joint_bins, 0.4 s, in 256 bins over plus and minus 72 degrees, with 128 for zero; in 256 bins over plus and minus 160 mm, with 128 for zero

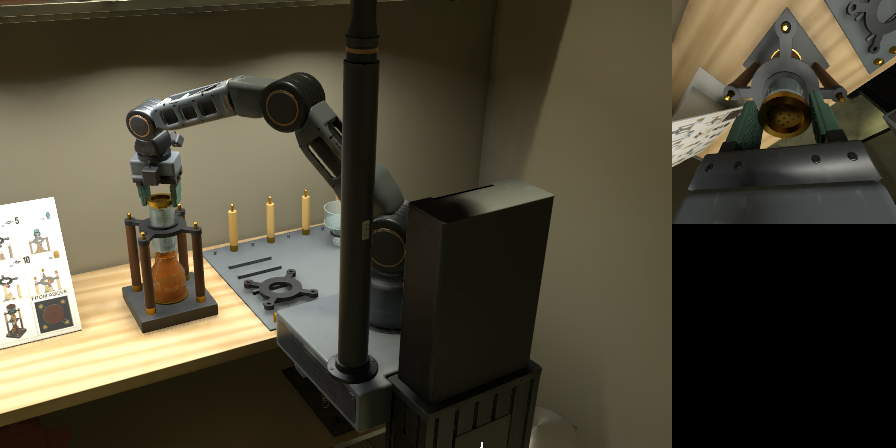R joints -36 36 73 -9 69 75, 521 301 275, 12 -9 -99, -59 -81 0, 57. Torso joints 588. Base. Camera -929 735 880, 78 -47 -41, -51 -86 2

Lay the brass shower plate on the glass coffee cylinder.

128 129 129 128 126 128 127 128 128 128 128
